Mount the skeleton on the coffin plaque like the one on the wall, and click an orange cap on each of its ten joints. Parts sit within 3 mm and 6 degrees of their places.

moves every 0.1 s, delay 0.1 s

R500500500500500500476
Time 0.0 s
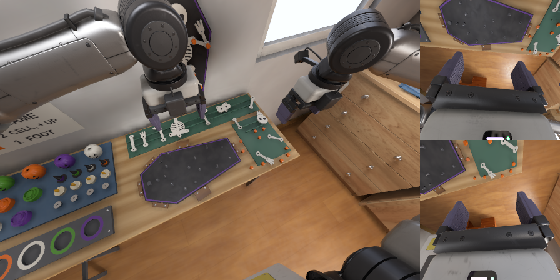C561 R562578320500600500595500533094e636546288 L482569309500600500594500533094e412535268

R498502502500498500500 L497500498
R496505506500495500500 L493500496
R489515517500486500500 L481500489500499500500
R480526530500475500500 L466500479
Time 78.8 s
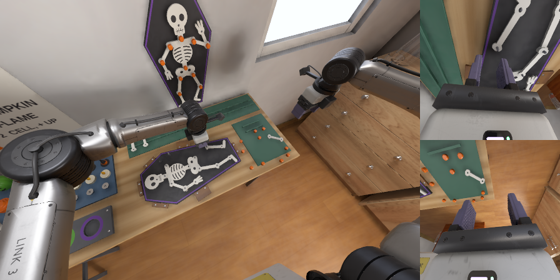C561 R590605345500600500591500541064e642558283 L487634328508600503541499409036e421566279

L426500504499456500500e455494475
L425501504500455500500e459493474
L426501504500456501500
L426500504500456501500
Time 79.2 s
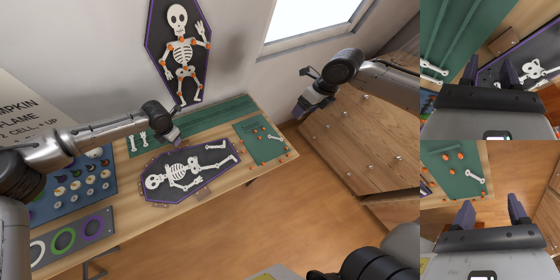C561 R590605345500600500591500542064e642558283 L456634329505600506587499451044e402564268

L428500503499457501500
L433500503499460500500e478499480
L441501503500464500500e484498485
L454500502500473501500
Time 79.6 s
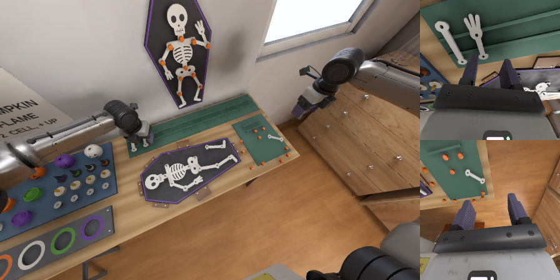C561 R590605345500600500591500542064e642558283 L427634330500600507599499510044e390563258

L468500501500481501500
L482503501500488500500
L491504501500494500500
L497504500
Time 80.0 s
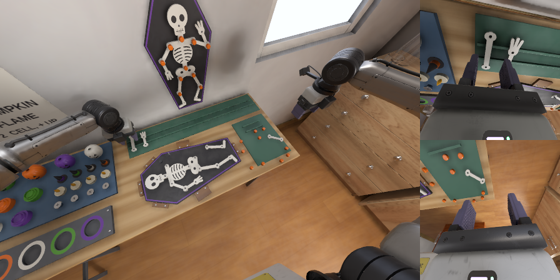C561 R590605345500600500591500541064e642558283 L412634331497600507592500540044e386564255

L500503500
hold
hold
hold
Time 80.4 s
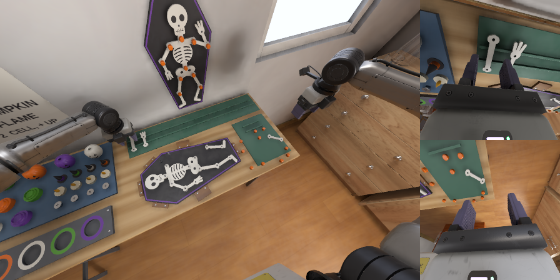C561 R590605345500600500591500541064e642558283 L411636331497600506591500542044e386564255

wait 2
L500504500500500500477
L500508500
L500512499
L500512499
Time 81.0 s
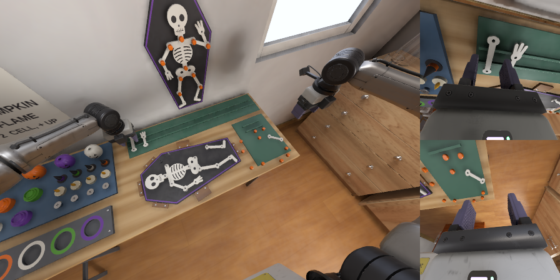C561 R590605345500600500591500542064e642558283 L411638331497600506591500542041e386565255

L500512500
L500510500
L500506500
L500503500
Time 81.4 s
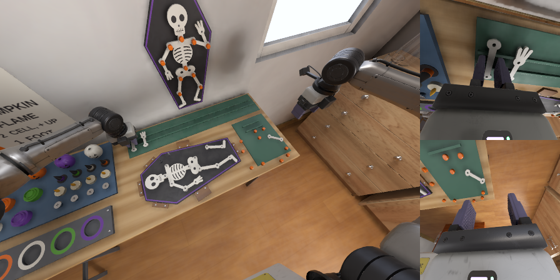C561 R590605345500600500591500542064e642558283 L411642331497600506591500542021e387568256

L500502500
L500501500
hold
L500500500500500500479
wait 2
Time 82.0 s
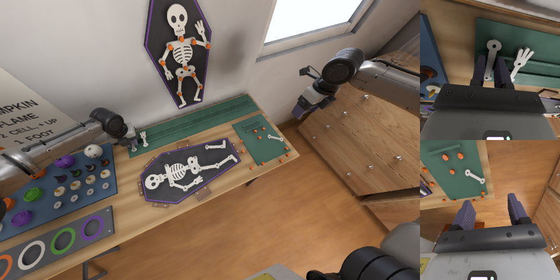C561 R590605345500600500591500542064e642558283 L411643331497600506591500542021e387568256

hold
hold
hold
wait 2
L500496500
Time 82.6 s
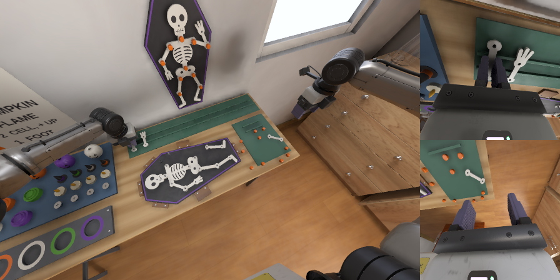C561 R590605345500600500591500541064e642558283 L411643331497600506591500542011e387568256

L502491500500501500500
L512482498500505500500e501485500
L525477497500511500500
L543481494500519500500
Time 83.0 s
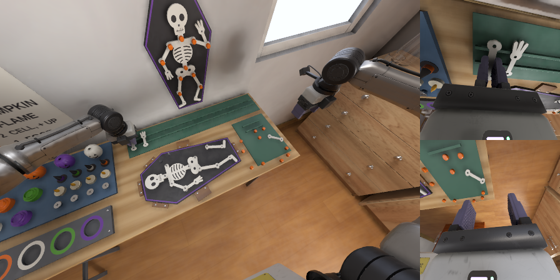C561 R590605345500600500591500541064e642558283 L414637330497600507593500537011e387565255

L559489492500525500500
L569496490500529500500e519496518
L571499490500530500500e524495521
L571500490500530500500
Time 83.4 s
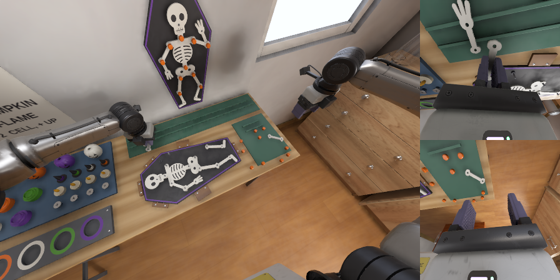C561 R590605345500600500591500541064e642558283 L438633327500600507600500502011e391562260

L570500490499530500500
L570500490499530499500
L568500490500529499500e536502523
L562500491500526500500e537500521
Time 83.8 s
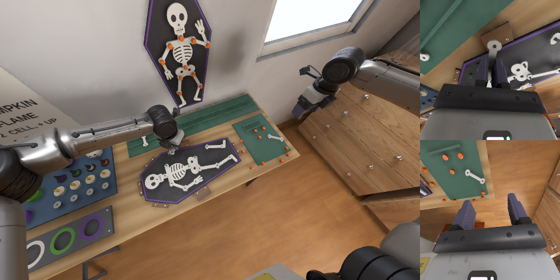C561 R590605345500600500591500541064e642558283 L467633323503600506592500460011e404562270

L554500492500523500500e535501518
L540502494500517499500e526502512
L528502495500512499500e518504508
L514504498500507500500e511505505
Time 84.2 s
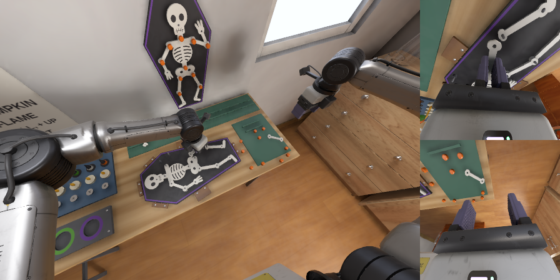C561 R590604345500600500591500541064e642558283 L488634320505600505576500435011e418562277

L506506499e506506503
L502506500e502504501
L501504500500500500500e500503500
L500502500
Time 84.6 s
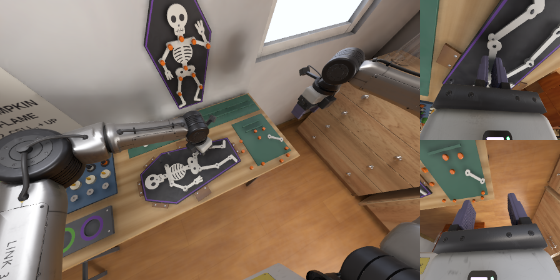C561 R590605345500600500591500542064e642558283 L491636320505600505573500432011e421564279

hold
hold
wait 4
L499502500500500499500
L498504500500500498500
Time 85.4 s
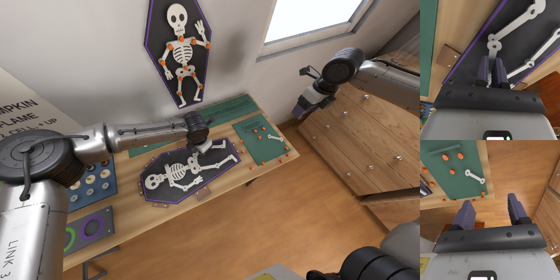C561 R590605345500600500591500541064e642558283 L491636320505600505573500431011e421565279

L499507499
L500508499
L501509500
L500509501
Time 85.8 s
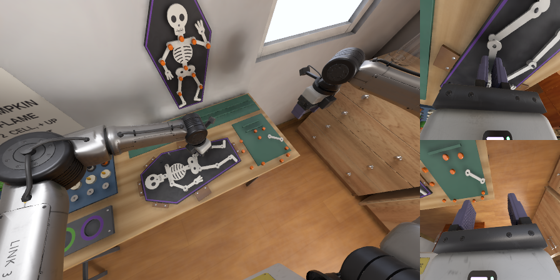C561 R590605345500600500591500541064e642558283 L490639319507600505573499431011e420567278

L500509500
L500506500
L500503500
hold
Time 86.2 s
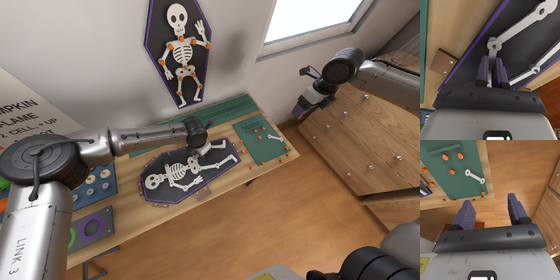C561 R590605345500600500591500541064e642558283 L490642320506600505573499431011e421569279

hold
L500502500500500499510
L500502500500500499507
hold
hold
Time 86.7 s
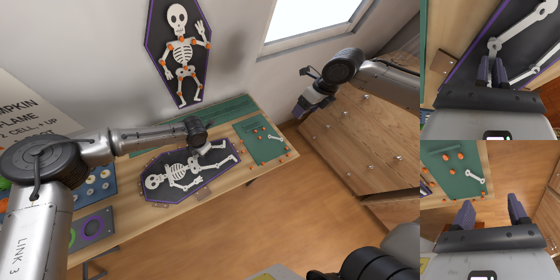C561 R590605345500600500591500542064e642558283 L490642320507600504573498432011e421569279

L500500500
hold
hold
hold
R495501500500500500480 L500496500
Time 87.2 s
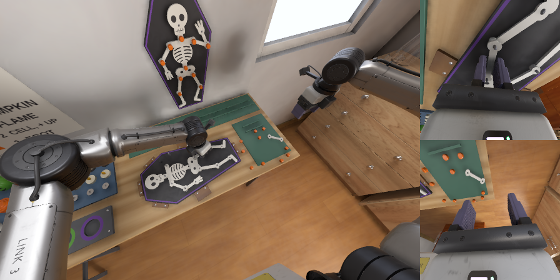C561 R590605345500600500591500541064e642558283 L490642320507600504573498432018e420569278

R487502499501500500500 L499491499e498491499
R468505498 L495482498500499500500e496484498
R450509497502500501500e480489523 L489477494500497500500e488482495
R436512497503500502500e471484531 L474477486500493501500
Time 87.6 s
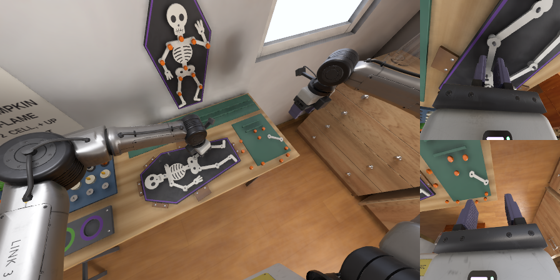C561 R584605345500600501591500541049e640557286 L490638319507600505573498432018e419566278

R429512496504500502500 L460480477500489501500
R427513495503500502500 L449485470499486501500
R427513495503500502500 L444486466499484501500
R428513496504500502500e449491535 L442486464499484501500e449485459
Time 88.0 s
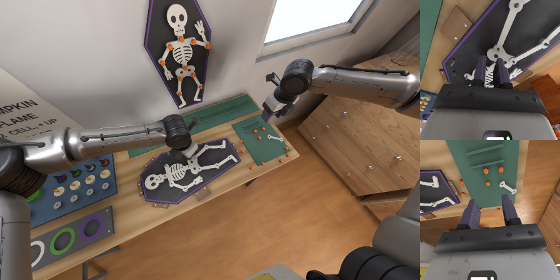C561 R556611343498600505591500541044e626551299 L475630311505600505582499443018e405559270

R428513496504500502500e444492533 L441486464499484501500e451485454
R428511496503500502500e441494530 L441486464498484500500e453488449
R428512496503500502500e438499527 L442487465498483500500e456492445
R427512496504500502500e436501523 L441487465498483501500e459495440
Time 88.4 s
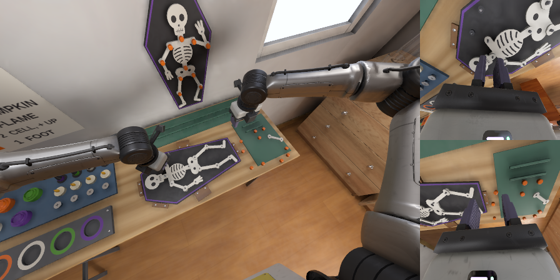C561 R526616342496599510591500541044e603548313 L452624296503600505593499463018e385553251

R428513496504500502500e434504518 L441487464498483501500e463497436
R428512496503500502500e433505513 L442486464498484501500
R428512496503499502500 L442486464499484501500
R429512496504499502500 L442487465499484501500
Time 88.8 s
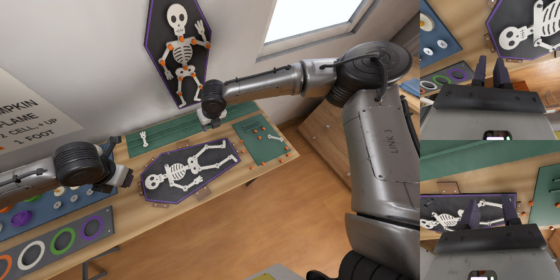C561 R493622339493599515591500541044e569551322 L425618279501600504599499489018e366553218

R429513496504500502500e432514499 L442487465498483500500
R429512496504500502500e431512493 L443486465498483500500
R429512497504500502500 L442486465499484501500
R429512497504500501500 L443487465499484501500
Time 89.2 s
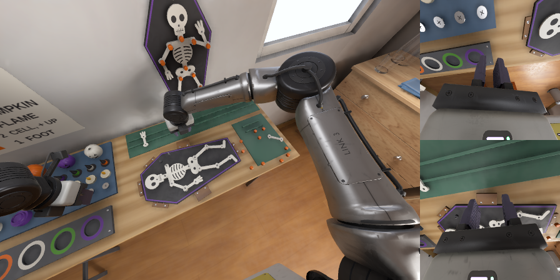C561 R467626338491598519591500541044e548555321 L404613266501600502599499510018e362557196

R431511496504500501500 L445487466498484500500
R436510497503500502500e438520473 L450488470498486500500
R445509499503500502500 L458490475499488500500
R459507500503500501500 L469493482499491501500
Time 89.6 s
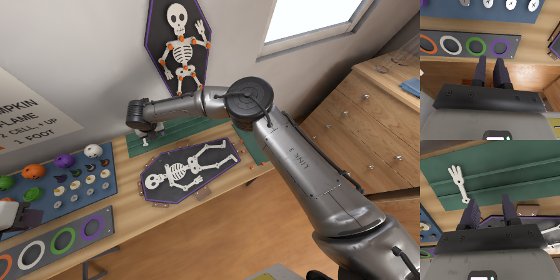C561 R438631336489597523591500541044e520564312 L381607252501600501595499532018e363566173

R472505500 L478495487499494501500
R484504502 L487497493500497500500
R493503502 L494498497500498500500
R498502502501500501500
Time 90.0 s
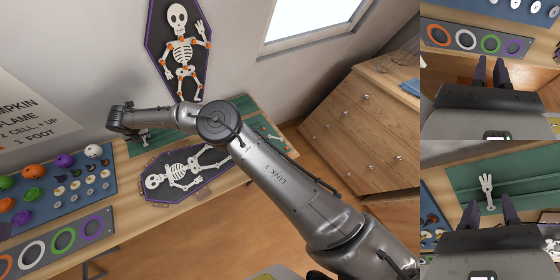C561 R424634335488596526591500541044e506570302 L371605246500600500591500541018e365569165

hold
hold
hold
hold
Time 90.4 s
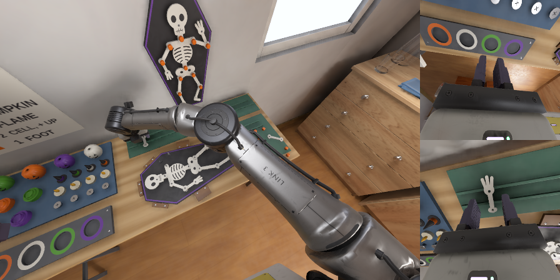C561 R424634335488596526591500541044e506571302 L371605246500600500591500542018e365569165

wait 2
R500505499500500499475
R501509499
R501512498
R501512499
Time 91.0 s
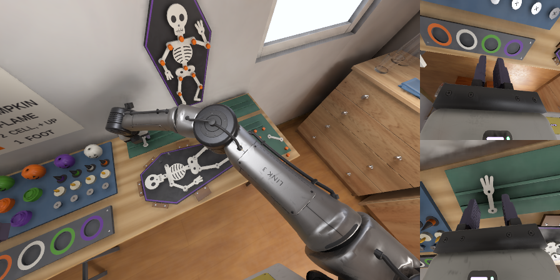C561 R424636335488596526591500541041e506572302 L371605246500600500591500541018e365569165

R500511500
R499509500
R500507500
R500504500
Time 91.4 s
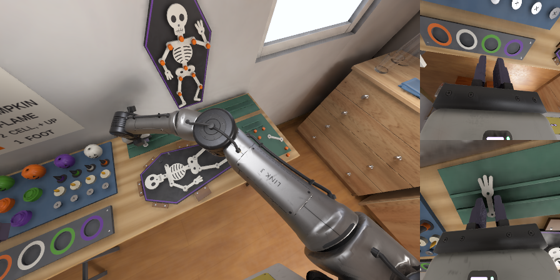C561 R424640335489596526591500541019e505575301 L371605246500600500591500541018e365569165

hold
R500500500
R500500500500500500481
hold
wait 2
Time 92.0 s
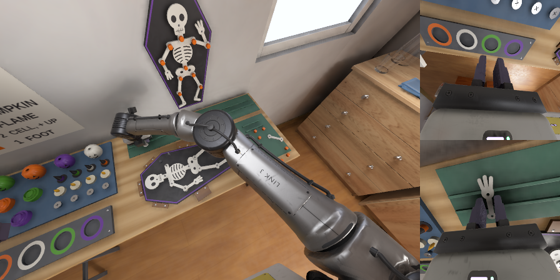C561 R424642335488596526591500541019e505576301 L371605246500600500591500541018e365569165

hold
hold
hold
hold
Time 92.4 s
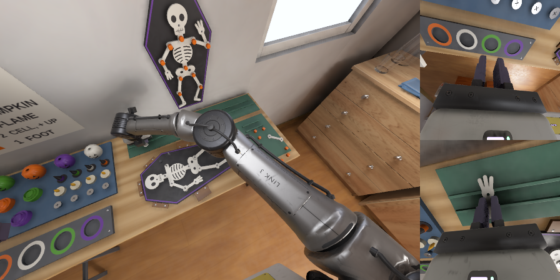C561 R424642335488596526591500541009e505576301 L371605246500600500591500541018e365569165

R500496500500499500500
R501491499500497500500
R505483496500489500500
R509478492500480500500e522477518
R515482488500467500500e531480523
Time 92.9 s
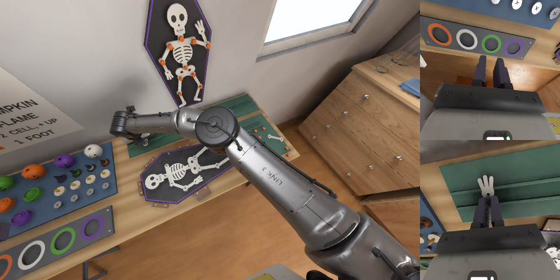C561 R425638334487596526588499547009e508573303 L371605246500600500591500541018e365569165

R519491484500458500500e536487523 Le500499500
R521498481499453500500e538497522
R522500480499452500500e535502518 Le500503500
R522500479499451500500e532506516
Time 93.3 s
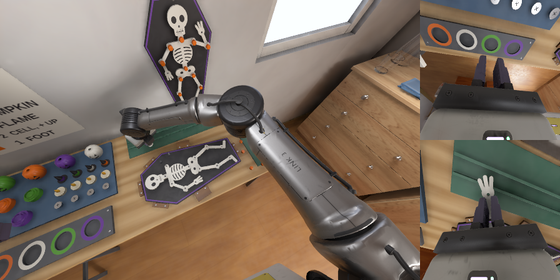C561 R432634328475596516551499586009e521567312 L371606246500600500591500541018e365569165

R522501480500451500500e529508513
R522500480499451500500e524507510
R523502480499453499500
R521500482500457499500
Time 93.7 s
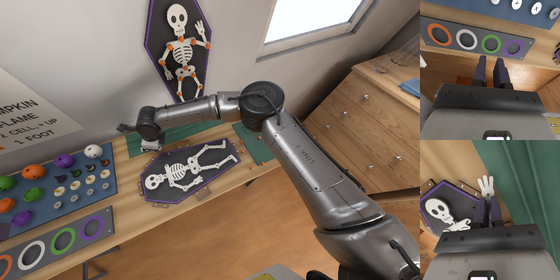C561 R441633320471596496484500599009e533569318 L371605246500600500591500541018e365569165

R518500485500463500500
R514501489499471500500
R510501492500479500500
R506502495500488500500
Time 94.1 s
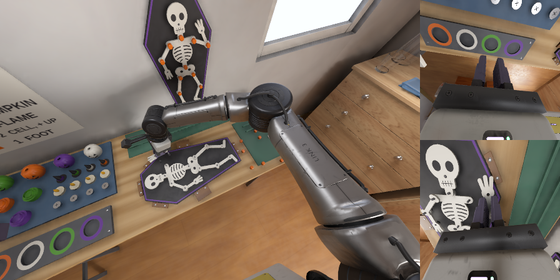C561 R449632313478596480433500574009e539573320 L371604246500600500591500541018e365569165

R503504498500494500500
R501504500
hold
R499501500
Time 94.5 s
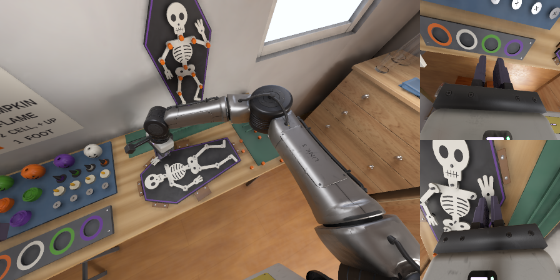C561 R450634312480596479427500568009e540574320 L371604246500600500591500541018e365569165

hold
hold
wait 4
R501502500
R501503500501501500500
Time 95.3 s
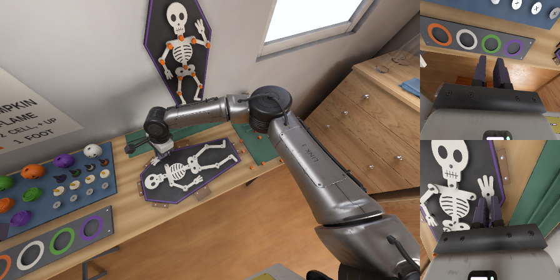C561 R450634312480596479427500569009e539574320 L371604246500600500591500541018e365569165

R501506500e501498500
R500507501
R500508500
R500509500
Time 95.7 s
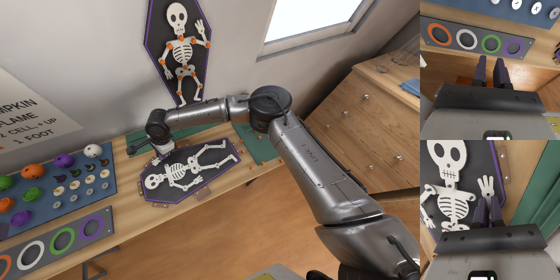C561 R450636312480596480428499569009e539574320 L371605246500600500591500541018e365569165

R500508500
R500507500
R500506500
R500504500
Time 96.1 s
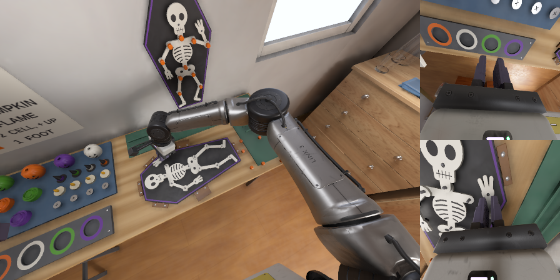C561 R450639312480596480428499569009e539576319 L371605246500600500591500541018e365569165

R500502500
hold
hold
R500501500500500500510
R500501500500500500507
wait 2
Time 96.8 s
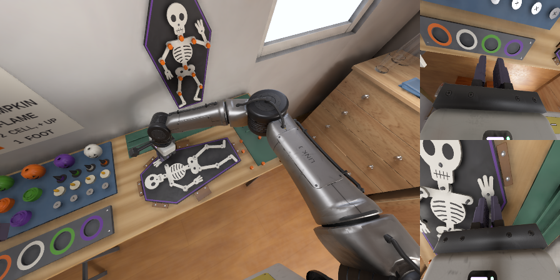C561 R450640312480596480428499569009e539577319 L371605246500600500591500541018e365569165

hold
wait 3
R500496500
R501491500
R504484501500501500500
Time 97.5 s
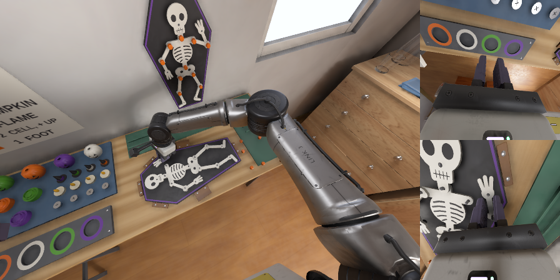C561 R450640312480596480428499569016e539577319 L371605246500600500591500541018e365569165

R510481502500503500528
R526485506501507499500e526484507
R544492510502511498500e542484509
R559498513502514497500e556486509
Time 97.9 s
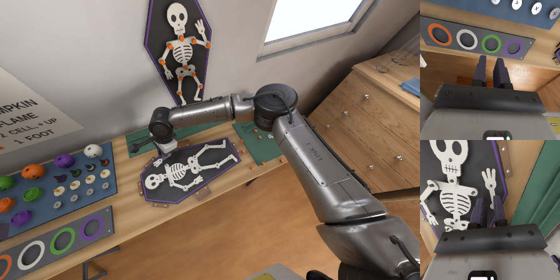C561 R455634313479596481431499572021e545572321 L371605246500600500591500541018e365569165

R567500514501516497500e563490506
R570500515501517497500e566489501 L500500500e500501500
R569500515501517497500e565489496 Le500502500
R569501515501517496500e563492492
